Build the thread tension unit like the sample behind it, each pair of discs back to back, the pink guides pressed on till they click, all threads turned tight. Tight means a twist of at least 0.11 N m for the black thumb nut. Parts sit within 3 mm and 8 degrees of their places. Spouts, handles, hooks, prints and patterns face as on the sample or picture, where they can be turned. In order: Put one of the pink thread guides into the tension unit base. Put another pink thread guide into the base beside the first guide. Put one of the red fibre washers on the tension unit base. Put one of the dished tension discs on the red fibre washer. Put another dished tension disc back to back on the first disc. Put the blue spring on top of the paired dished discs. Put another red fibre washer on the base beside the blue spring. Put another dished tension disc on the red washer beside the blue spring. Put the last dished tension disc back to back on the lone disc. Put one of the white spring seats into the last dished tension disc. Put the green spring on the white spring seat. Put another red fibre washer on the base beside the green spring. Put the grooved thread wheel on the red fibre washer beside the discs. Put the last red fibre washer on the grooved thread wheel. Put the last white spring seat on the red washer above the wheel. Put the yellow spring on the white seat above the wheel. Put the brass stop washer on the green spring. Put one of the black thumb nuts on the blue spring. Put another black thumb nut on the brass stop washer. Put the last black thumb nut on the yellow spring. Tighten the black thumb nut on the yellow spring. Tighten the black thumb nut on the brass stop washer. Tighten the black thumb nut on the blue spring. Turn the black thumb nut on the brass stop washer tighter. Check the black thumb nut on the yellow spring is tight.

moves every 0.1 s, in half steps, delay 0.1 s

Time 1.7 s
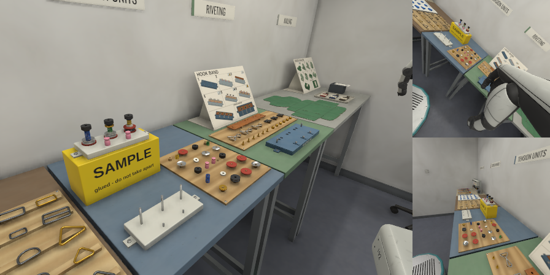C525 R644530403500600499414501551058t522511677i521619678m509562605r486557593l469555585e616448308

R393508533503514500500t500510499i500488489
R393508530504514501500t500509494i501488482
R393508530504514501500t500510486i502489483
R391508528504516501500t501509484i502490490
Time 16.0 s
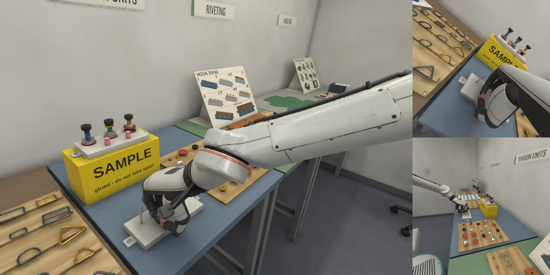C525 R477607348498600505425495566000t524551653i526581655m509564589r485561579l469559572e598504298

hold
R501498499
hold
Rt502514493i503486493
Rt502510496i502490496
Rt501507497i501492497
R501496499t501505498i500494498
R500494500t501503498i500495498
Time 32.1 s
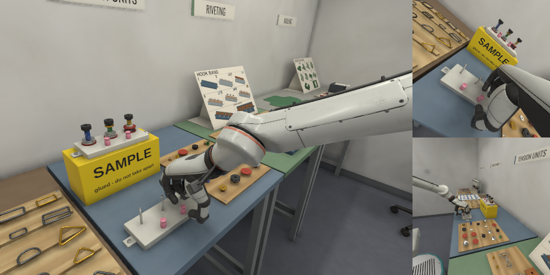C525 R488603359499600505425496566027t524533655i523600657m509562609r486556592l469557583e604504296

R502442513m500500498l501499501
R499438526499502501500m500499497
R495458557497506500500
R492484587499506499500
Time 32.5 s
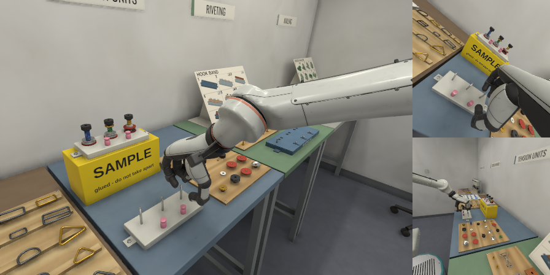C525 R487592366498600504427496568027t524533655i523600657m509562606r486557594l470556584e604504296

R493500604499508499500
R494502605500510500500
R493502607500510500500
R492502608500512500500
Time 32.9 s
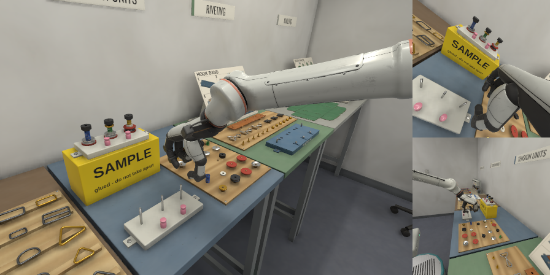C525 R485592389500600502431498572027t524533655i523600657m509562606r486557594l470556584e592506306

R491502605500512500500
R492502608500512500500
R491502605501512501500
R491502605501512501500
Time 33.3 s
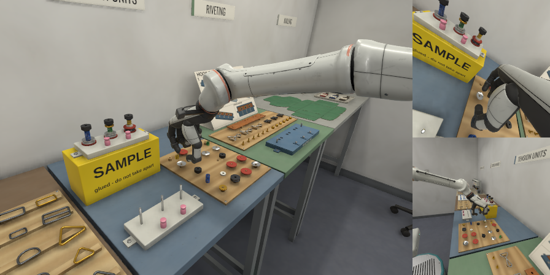C525 R483593412501600500438500578027t524533655i523600657m509562606r486557594l470556584e581511319

R491502605501510501500
R493504604501510501500
R493512591501508501500
R495520571501506501500
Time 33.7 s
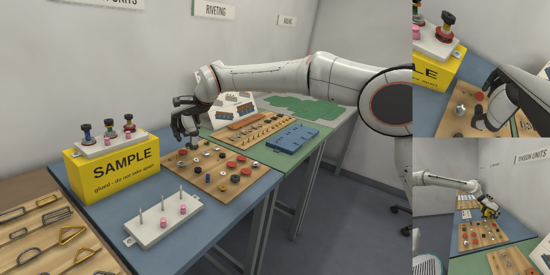C525 R481595434501600499443502582027t524533655i523600657m509562606r486557594l470556584e572520334

R497524545
R498522520
R499512504503502500500
hold
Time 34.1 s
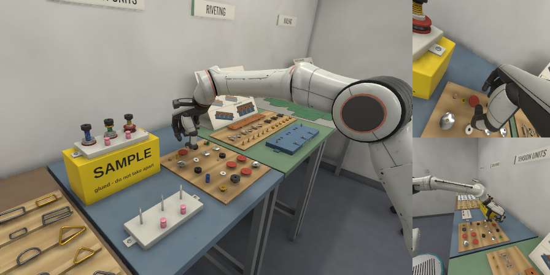C525 R480599441501600499444501583027t524533655i523600657m509562606r486557594l470556584e570524339

hold
R501498499501500501500
hold
hold
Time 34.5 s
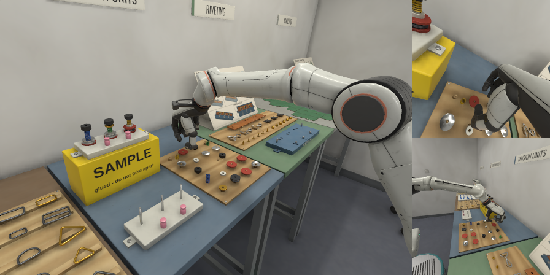C525 R480599441500600500445501583027t524533655i523600657m509562606r486557594l470556584e570524338

hold
hold
R501498496
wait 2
R501496499
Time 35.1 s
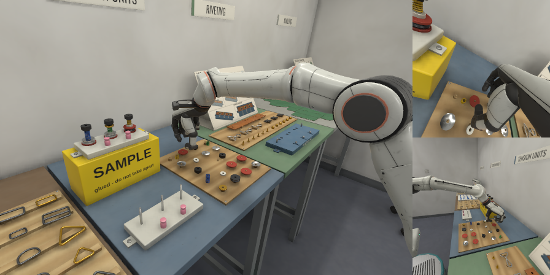C525 R480599441500600500445501583027t524533655i523600657m509562606r486557594l470556584e570524338

hold
hold
R498510496
R497524494
R497528494
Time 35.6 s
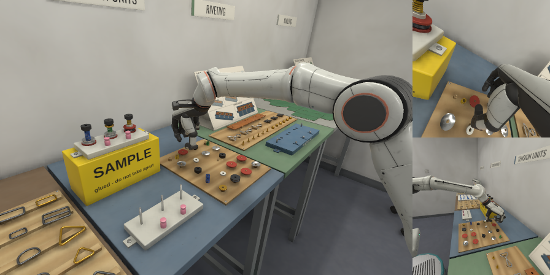C525 R479601440500600499445501583027t524533655i523600657m509562606r486557594l470556584e569524338

R500524497
R501520499
R501514499
R501506499
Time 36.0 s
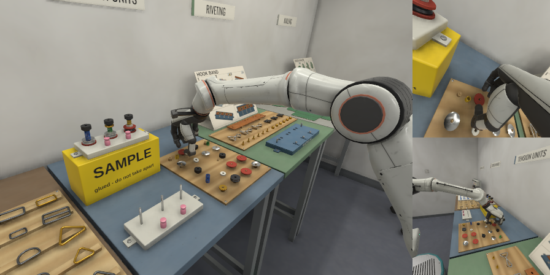C525 R479607440500600499445501583027t524533655i523600657m509562606r486557594l470556584e569525339

hold
hold
hold
Rt501507500i501494500
hold
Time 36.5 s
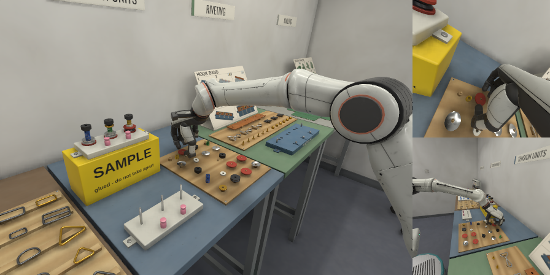C525 R479607440500600500445501583025t524534655i523599657m509562606r486557594l470556584e569525339

Ri501494500
Ri501494500
Ri501495500
Rt499496500i500494500
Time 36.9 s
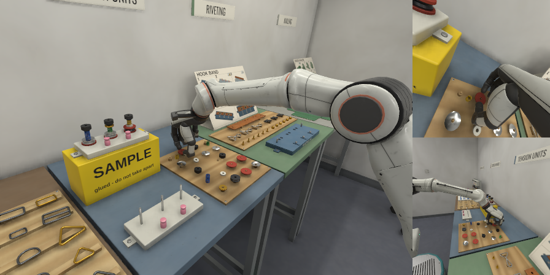C525 R479607440500600500445501583016t524540655i525591657m509561606r486557594l470556584e569525339

Rt500498499i500499499
Rt500501499i500498499m500500499r500500499l500500499
Rt501506498i501496498m500500496r500500496l501500496
Rt500506499i500495499m500499495
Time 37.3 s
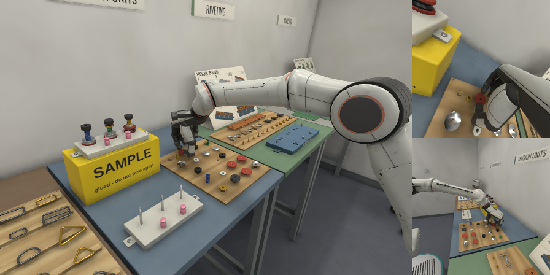C525 R479607440500600500445501583015t524539654i525589656m509561604r486557592l470556583e569525339

Rm500500495r500500496l501501496
Rm500500495r500500496l501501496
R501494499i501495498m500500495r500500496
R501488499m500500496r500501496l500501497
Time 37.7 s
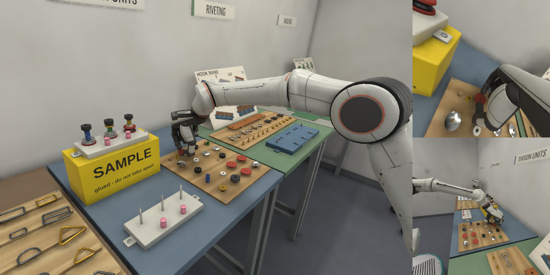C525 R479607440500600499445501583015t524539655i525589657m509561597r486556587l470557578e569525339

R501474499m500500496r500501496l500501497
R501460499m500500496r500501496l500501497
R505452488m500500496r499501496l500501497
R512450468500498500500
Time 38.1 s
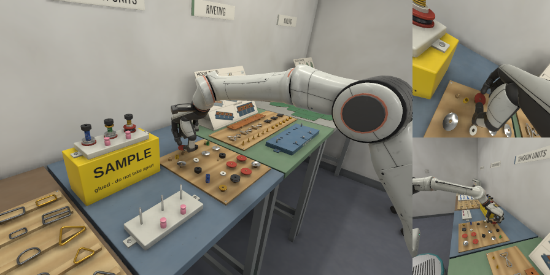C525 R479599439500600500445500583015t524539655i525589657m509561592r486557582l470558574e570523337

R521460441500494500500m500502498r499502498l500501498
R530474416500490500500
R530488401499488499500
R523494400499486499500m500501499r500502499
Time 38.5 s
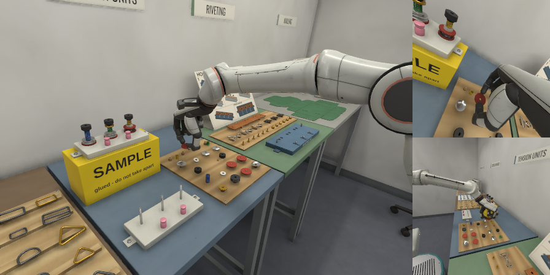C525 R485594423500600500440500580016t524539655i525589657m509563590r486559580l469559572e579513324

R510496399499486499500
R497496395499484499500
R485496397497484500500
R472496400497484500500
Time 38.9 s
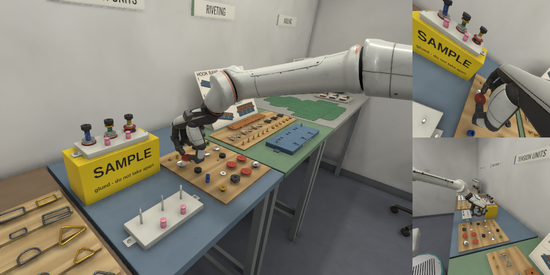C525 R485593400500600501431499572016t524539655i525589657m509564589r486560580l469559572e588508312

R464496403497484497500
R459496402497484497500
R460496404497484500500
R460498404497484500500
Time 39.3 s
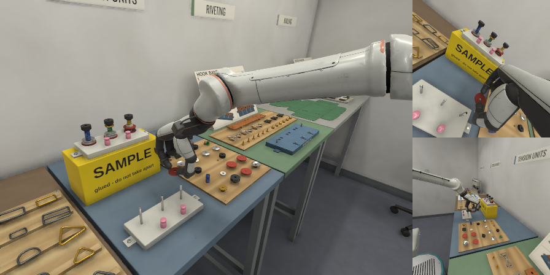C525 R477592379501600501423500563016t524539655i525589657m509564589r486560580l469559572e590506306

R457496405497486500500
R457496405497488500500
R463496413499488501500
R468498422499490501500
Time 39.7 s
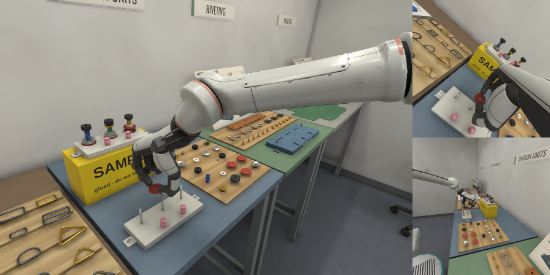C525 R468592359501600501417500556016t524539655i525589657m509564589r486560580l469559572e590506303

R476498440497494500500
R482496460497496500500
R490496478
hold
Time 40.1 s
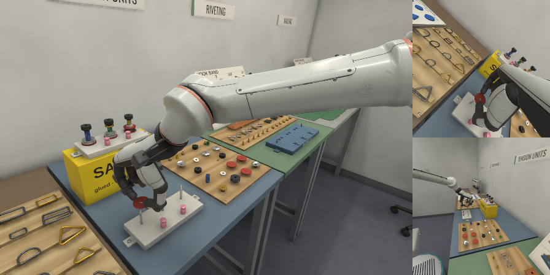C525 R463592349501600500415501553016t524539655i525589657m509564589r486560580l469559572e589506301

hold
R501500501499498501500
hold
R503498500
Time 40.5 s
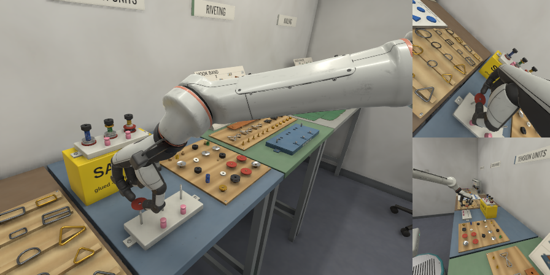C525 R463592349501600500415501552016t524539655i525589657m509564589r486560580l469559572e589506302

hold
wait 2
R503498503
hold
hold
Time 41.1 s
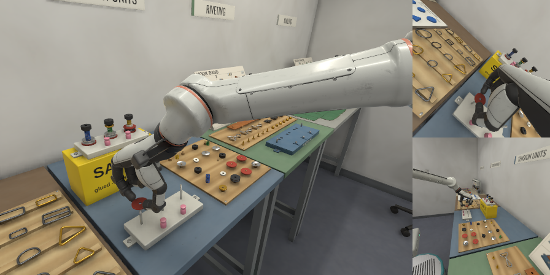C525 R463592349501600499415501552016t524539655i525589657m509564589r486560580l469559572e589506302

hold
R501506499496500504500
R500510500492502506500
R501512501
R501510501497500503500
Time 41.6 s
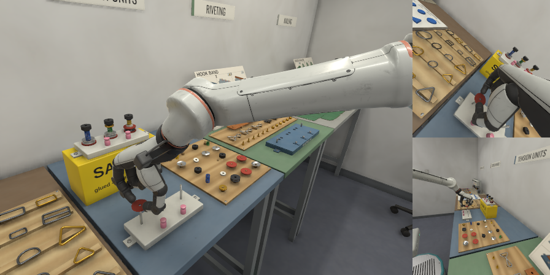C525 R463593349498600496415500553016t524539655i525589657m509564589r486560580l469559572e589506302

R503510500t501506498
R503510500
R503514500
R500516500
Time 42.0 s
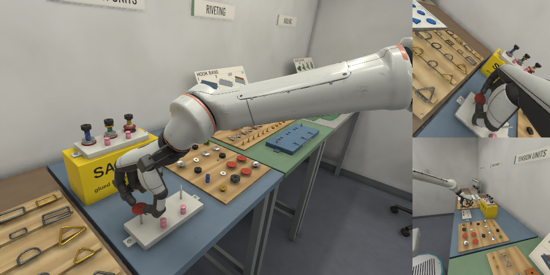C525 R463596349497600495415500553016t524539655i525589657m509564589r486560580l469559572e589506302

R500520500
R503526500
R503532500
R503528500
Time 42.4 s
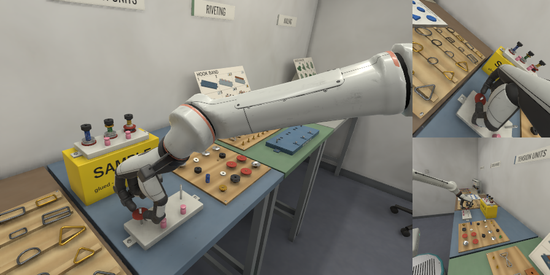C525 R463602349497600495415500553016t525539655i525589657m509564589r486560580l469559572e587506303

R503522500
R503518500
hold
hold
